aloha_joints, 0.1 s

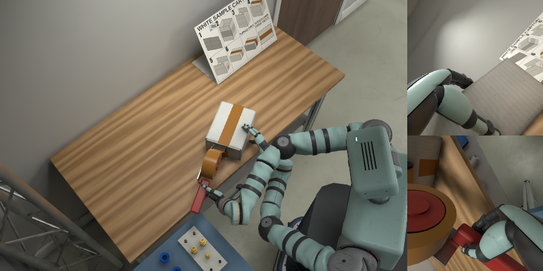R joints 97 2 -78 64 71 -121 -44, 613 74 115, 95 -30 1, -3 -14 -99, 16, tips 11 24 104, 17 53 105, 3 52 104. L joints 72 -1 -82 71 -26 -80 129, 535 -233 65, 81 -38 -45, -41 19 -89, 78, tips 13 6 105, 18 -85 105, 4 -85 105. Torso joints 164. Base. Camera 387 535 1419, 21 -45 -87, -93 -36 -4
[1.265, -0.026, -1.435, 1.241, -0.452, -1.394, 2.248, 0.97, 0.013, 0.006, 0.105, 0.018, -0.085, 0.105, 0.004, -0.085, 0.105, 1.688, 0.044, -1.359, 1.119, 1.234, -2.116, -0.771, 0.20, 0.011, 0.024, 0.104, 0.017, 0.053, 0.105, 0.003, 0.052, 0.104, 0.164, 0.000, 0.000, 0.000]

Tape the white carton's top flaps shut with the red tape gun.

[1.262, -0.028, -1.436, 1.234, -0.446, -1.389, 2.248, 0.78, 0.013, 0.006, 0.104, 0.017, -0.074, 0.107, 0.003, -0.075, 0.106, 1.678, 0.052, -1.361, 1.133, 1.223, -2.105, -0.761, 0.01, 0.006, 0.049, 0.093, 0.016, 0.035, 0.098, 0.004, 0.043, 0.100, 0.164, 0.000, 0.000, 0.001]
